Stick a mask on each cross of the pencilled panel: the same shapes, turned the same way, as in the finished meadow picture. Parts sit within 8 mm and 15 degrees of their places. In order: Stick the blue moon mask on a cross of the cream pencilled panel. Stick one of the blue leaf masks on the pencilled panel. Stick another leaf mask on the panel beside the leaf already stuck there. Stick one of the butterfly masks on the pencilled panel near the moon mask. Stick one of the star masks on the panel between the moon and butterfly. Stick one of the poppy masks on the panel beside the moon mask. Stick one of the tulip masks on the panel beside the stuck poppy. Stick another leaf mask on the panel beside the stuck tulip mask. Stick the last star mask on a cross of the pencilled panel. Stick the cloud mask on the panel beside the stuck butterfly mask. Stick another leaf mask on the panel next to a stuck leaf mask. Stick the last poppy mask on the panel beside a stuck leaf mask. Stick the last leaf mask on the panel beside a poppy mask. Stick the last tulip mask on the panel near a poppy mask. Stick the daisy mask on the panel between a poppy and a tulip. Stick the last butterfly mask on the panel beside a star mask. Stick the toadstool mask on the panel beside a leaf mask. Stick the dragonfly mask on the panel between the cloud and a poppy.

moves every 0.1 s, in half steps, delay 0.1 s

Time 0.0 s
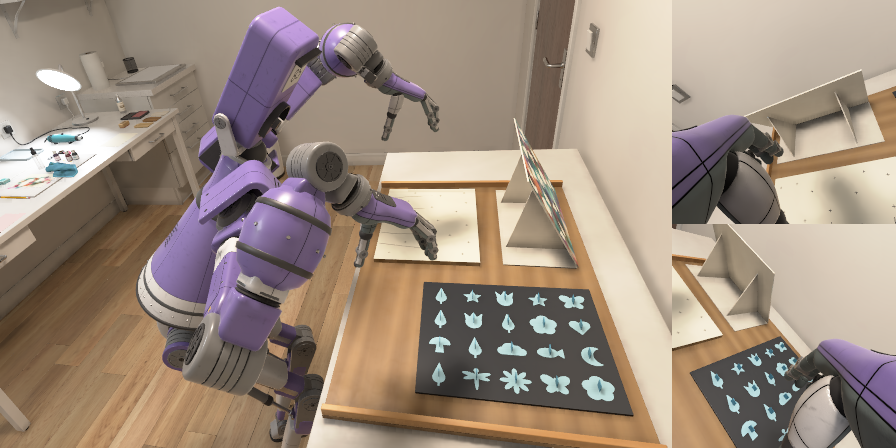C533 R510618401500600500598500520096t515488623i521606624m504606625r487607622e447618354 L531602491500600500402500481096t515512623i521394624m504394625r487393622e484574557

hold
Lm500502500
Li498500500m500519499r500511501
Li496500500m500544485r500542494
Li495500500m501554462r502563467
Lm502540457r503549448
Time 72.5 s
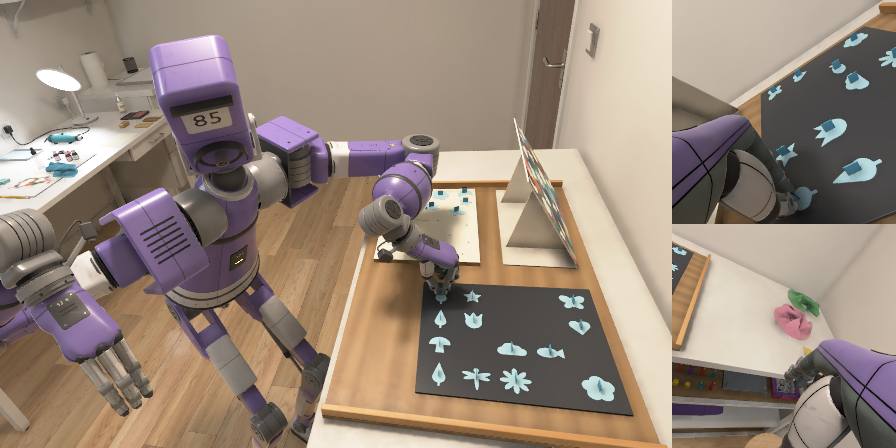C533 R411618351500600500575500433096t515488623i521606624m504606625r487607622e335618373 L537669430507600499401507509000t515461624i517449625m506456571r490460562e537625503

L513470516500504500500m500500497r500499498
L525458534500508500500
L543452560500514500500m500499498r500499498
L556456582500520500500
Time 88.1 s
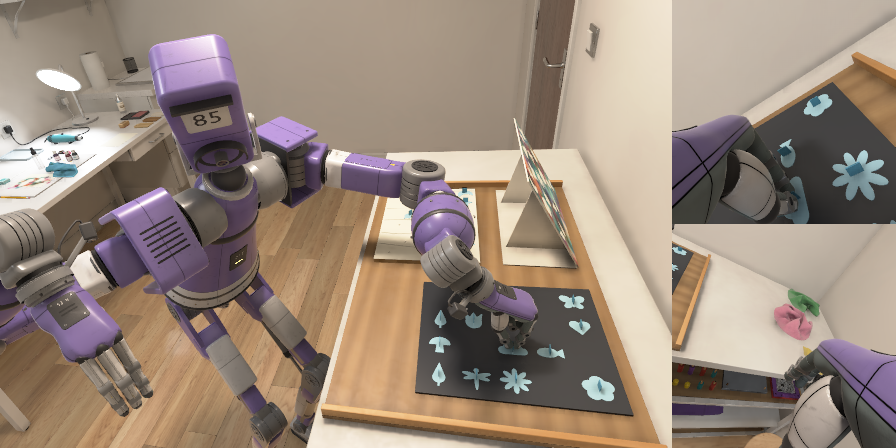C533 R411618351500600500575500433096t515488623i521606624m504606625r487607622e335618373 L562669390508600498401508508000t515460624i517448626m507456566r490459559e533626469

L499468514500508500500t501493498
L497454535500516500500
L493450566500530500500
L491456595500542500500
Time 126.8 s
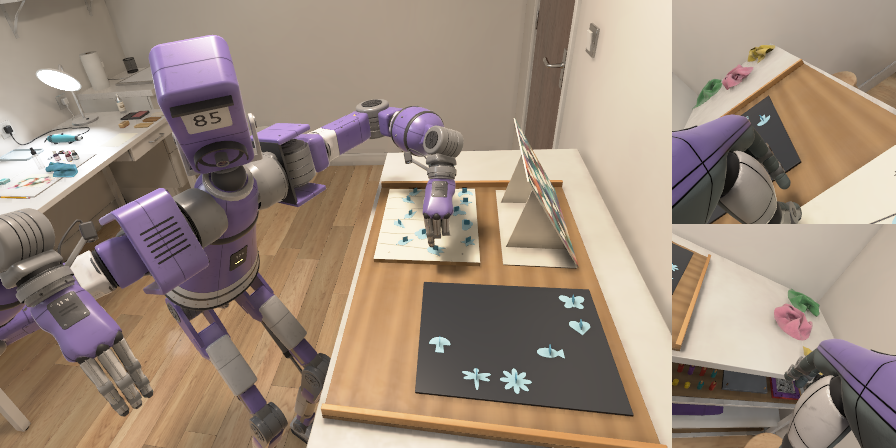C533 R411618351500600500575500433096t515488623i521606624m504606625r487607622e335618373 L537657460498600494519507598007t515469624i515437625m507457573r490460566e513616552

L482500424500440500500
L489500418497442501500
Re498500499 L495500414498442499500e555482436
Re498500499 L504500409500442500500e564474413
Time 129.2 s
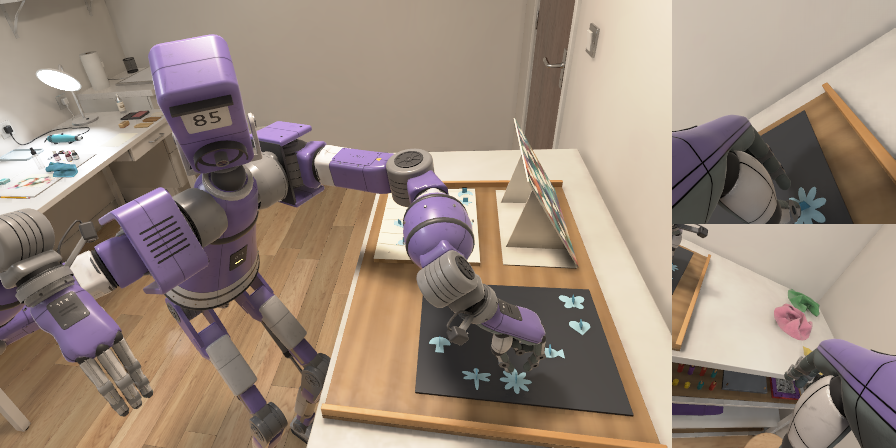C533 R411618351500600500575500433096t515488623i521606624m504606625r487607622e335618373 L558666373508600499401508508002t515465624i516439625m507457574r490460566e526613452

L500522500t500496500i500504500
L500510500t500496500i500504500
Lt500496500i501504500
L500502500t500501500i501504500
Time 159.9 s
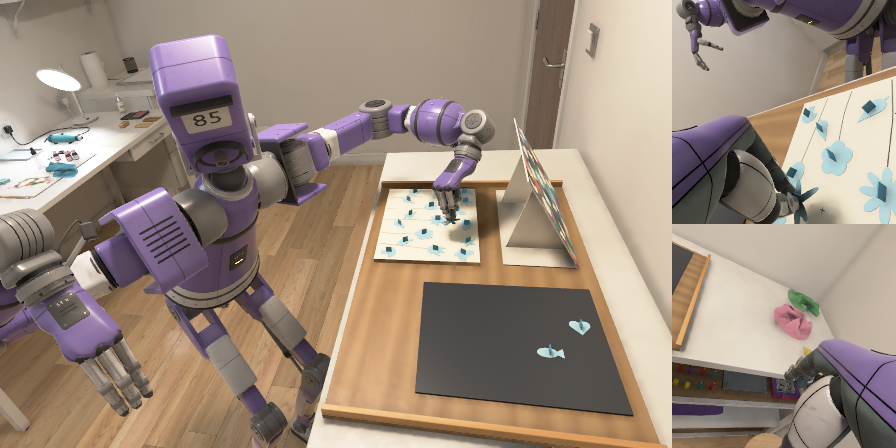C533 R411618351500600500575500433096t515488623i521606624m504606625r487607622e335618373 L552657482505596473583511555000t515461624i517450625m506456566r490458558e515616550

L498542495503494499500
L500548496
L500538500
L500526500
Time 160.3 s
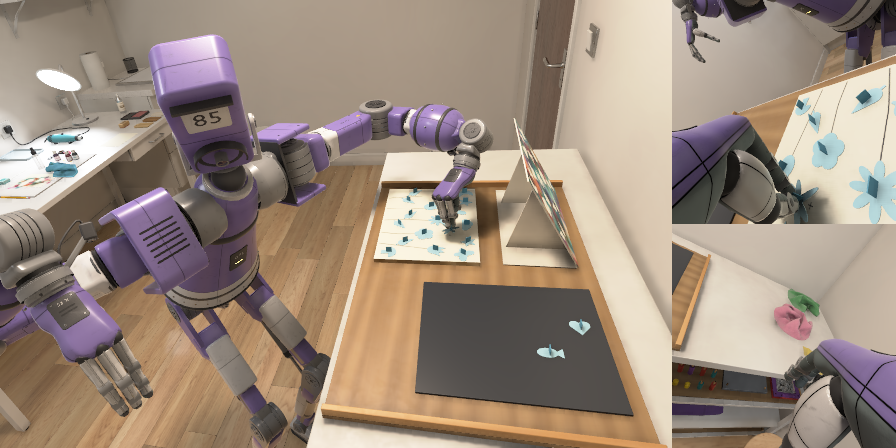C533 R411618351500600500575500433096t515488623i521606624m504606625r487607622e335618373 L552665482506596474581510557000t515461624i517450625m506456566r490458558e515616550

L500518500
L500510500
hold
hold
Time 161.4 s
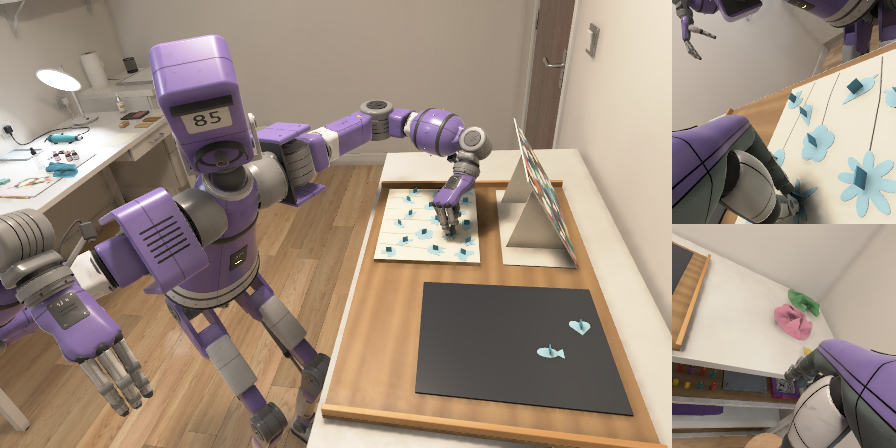C533 R411618351500600500575500433096t515488623i521606624m504606625r487607622e335618373 L552668482506596474581510557000t514463624i517448626m506456566r490458558e515616550

L500486500t500512500i498481499m500501505r500501505
L500470500t501516500i499479498m500500506r500501506
L499456502500498500500t501513500i499485499m500500502
L498440510503494503500t501506500m500500502r500500503
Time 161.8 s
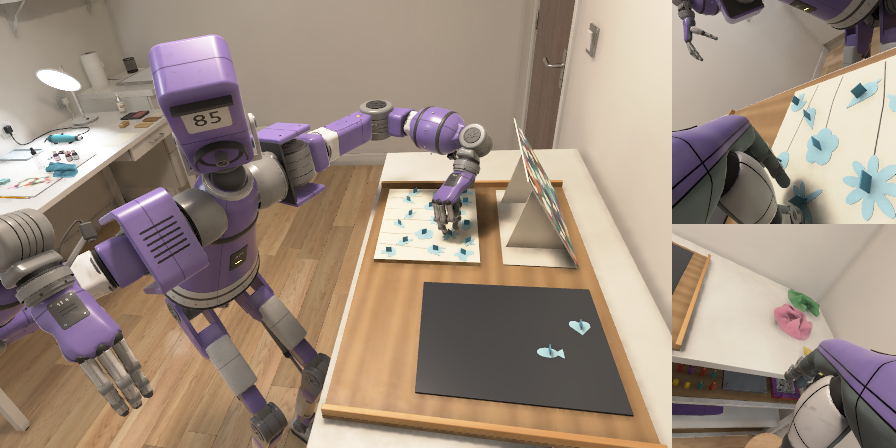C533 R411618351500600500575500433096t515488623i521606624m504606625r487607622e335618373 L552664482506596474581510557016t515475624i515432625m506456571r490459563e515616550

L495426519507490505500t500501500i500499501m500500503
L493412529510484506500
L492398538515478510500
L490398541518470515500
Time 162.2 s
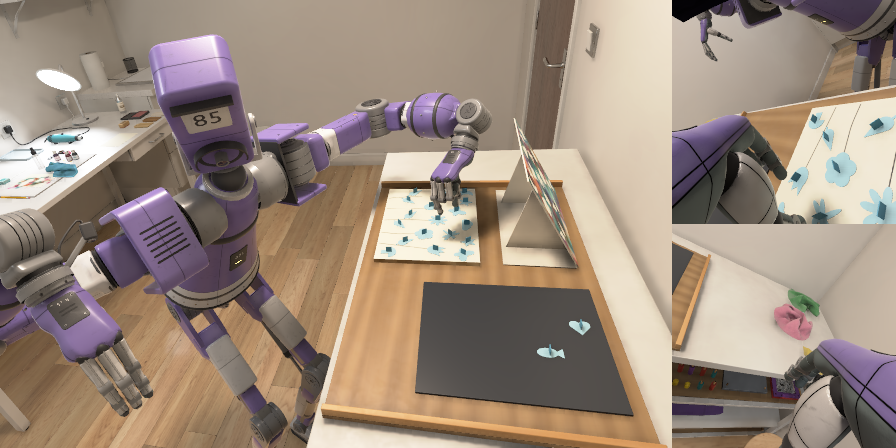C533 R411618351500600500575500433096t515488623i521606624m504606625r487607622e335618373 L551646487505598480575509566025t515481624i515426626m506456574r490459566e513615552

L489402543519468516500
L491420539516470515500
L495446530512478513500
L498472516
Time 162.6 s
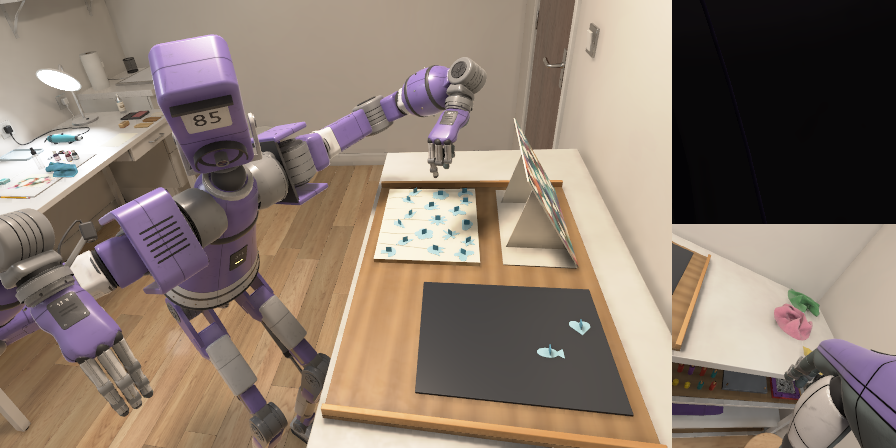C533 R411618351500600500575500433096t515488623i521606624m504606625r487607622e335618373 L549627496497600492557508582025t515481624i515426626m506456574r490459566e513614552

L499492504503496503500
hold
hold
hold
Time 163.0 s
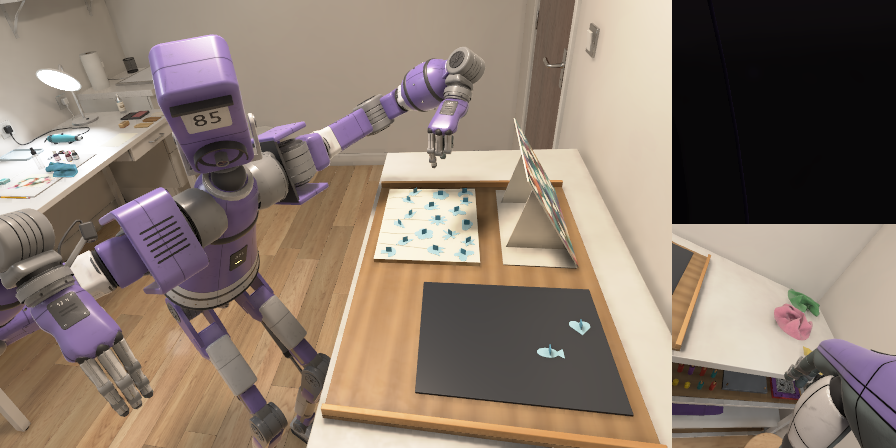C533 R411618351500600500575500433096t515488623i521606624m504606625r487607622e335618373 L548625497495600495554507584025t515481624i515426626m506456574r490459566e513613552

hold
hold
hold
hold
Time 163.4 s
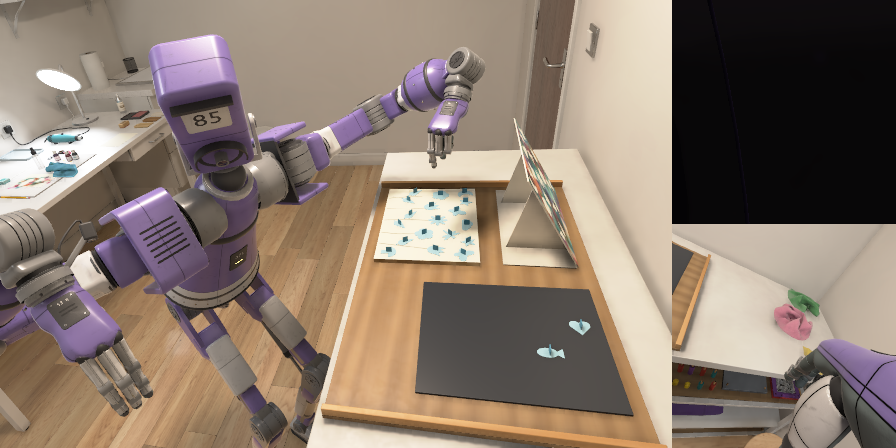C533 R411618351500600500575500433096t515488623i521606624m504606625r487607622e335618373 L548625497495600495554507584025t515481624i515426626m506456574r490459566e513613552

hold
hold
hold
hold
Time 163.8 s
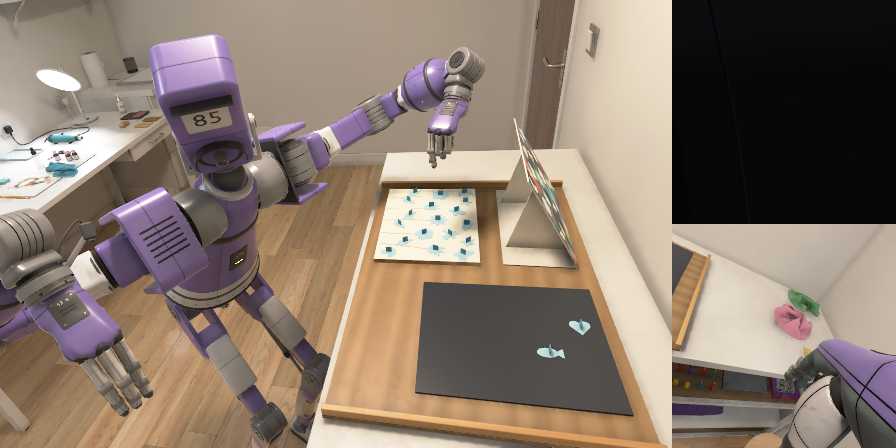C533 R411618351500600500575500433096t515488623i521606624m504606625r487607622e335618373 L548625497495600495554507584025t515481624i515426626m506456574r490459566e513613552

done
